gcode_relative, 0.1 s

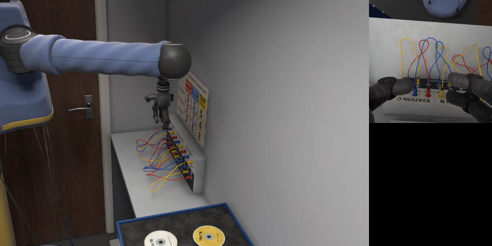R 638 -243 329, 0 0 -100, 17 98 0, 50, tips 0 -37 160, 15 35 161, -15 35 161. Base. Camera -64 -1661 1144, 45 77 -45, 88 -48 6

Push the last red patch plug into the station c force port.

M2
